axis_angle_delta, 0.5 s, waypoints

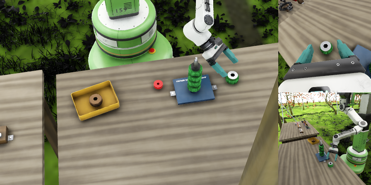R 745 365 72, 60 55 -57, 68 -74 0, 80. Base. Camera 1765 -123 1522, -56 5 -83, 18 98 -6

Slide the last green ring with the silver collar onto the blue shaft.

position: 1.8 1.6 -5.0; rotation: 0.00 -0.04 -1.00 0.8
base: 0.0 0.0 0.0
